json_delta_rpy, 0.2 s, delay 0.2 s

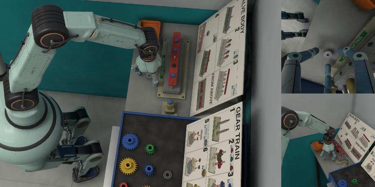R 437 -76 29, 0 0 -100, 87 -49 0, 56, tips 0 -36 147, 31 18 147, -31 18 146. Base. Camera 170 -748 1458, 13 39 -91, 92 -40 -4

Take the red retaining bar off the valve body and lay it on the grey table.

{"arm": {"position": {"x": 15.5, "y": -0.8, "z": 41.9}}}
